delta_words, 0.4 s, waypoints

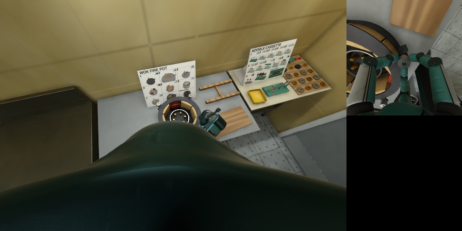R 199 778 276, 0 100 -1, 14 -1 -99, 28, tips 0 -23 151, 19 11 152, -19 11 151. Base. Camera 911, 0 91 41, 100 0 0

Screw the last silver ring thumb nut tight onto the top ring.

R right 1 up 1 away 2 tipaway 1 ccw 46 open 5t500501501i504502500m501499501 B500500500
